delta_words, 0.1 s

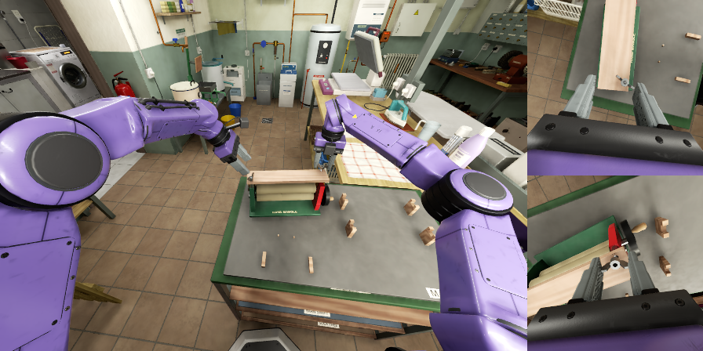R 222 428 508, 0 100 1, 97 0 -22, 38. L -63 394 469, 51 86 8, -3 11 -99, 56. Base. Camera 1500, 0 69 72, 100 0 0

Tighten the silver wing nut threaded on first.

R close 9 L right 7 near 6 cw 7 tipleft 9 B500500500
